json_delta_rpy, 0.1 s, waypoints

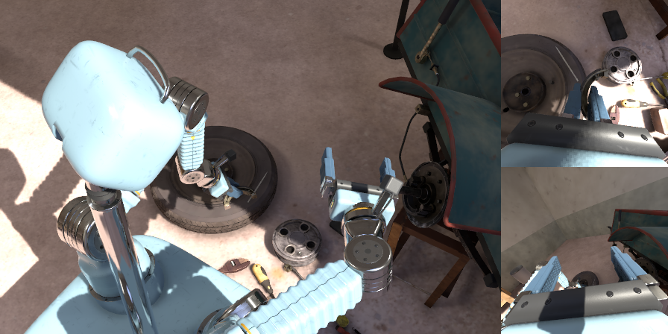R 310 -253 889, 84 53 -12, 50 -84 -21, 94. L 557 201 200, 51 -29 -81, -57 -82 -6, 17. Camera -382 -518 1769, 51 36 -78, 57 -82 -1

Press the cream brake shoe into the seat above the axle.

{"right": {"position": {"x": -1.0, "y": 0.2, "z": 0.4}}, "left": {"position": {"x": 15.1, "y": -60.1, "z": 52.9}, "rotation": {"roll": 1.8, "pitch": -8.6, "yaw": -11.7}, "grip": 0.00}}
